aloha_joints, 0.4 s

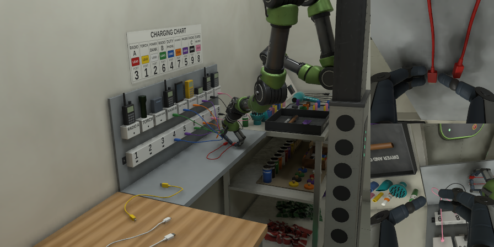R joints 18 -24 135 -34 -86 -108, 337 -358 219, 23 0 -97, 1 100 0, 21, tips 0 -19 130, 12 19 130, -12 18 130. L joints -47 10 65 -21 -38 -129, 425 -146 1, -6 -20 -98, 98 -21 -2, 20, tips 0 18 128, 12 -18 129, -12 -19 131. Torso joints 816. Base. Camera -281 1555 646, 48 -83 -27, -87 -49 -6
[-0.813, 0.170, 1.141, -0.367, -0.672, -2.245, 0.16, 0.000, 0.018, 0.128, 0.012, -0.018, 0.129, -0.012, -0.019, 0.131, 0.307, -0.417, 2.352, -0.600, -1.502, -1.881, 0.17, 0.000, -0.019, 0.130, 0.012, 0.019, 0.130, -0.012, 0.018, 0.130, 0.816, 0.000, 0.000, 0.000]

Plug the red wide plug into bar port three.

[-0.812, 0.174, 1.123, -0.366, -0.662, -2.242, 0.07, 0.000, 0.015, 0.130, 0.012, -0.014, 0.131, -0.012, -0.012, 0.131, 0.307, -0.415, 2.353, -0.600, -1.504, -1.883, 0.17, 0.000, -0.019, 0.130, 0.012, 0.019, 0.130, -0.012, 0.018, 0.130, 0.816, 0.000, 0.000, 0.000]
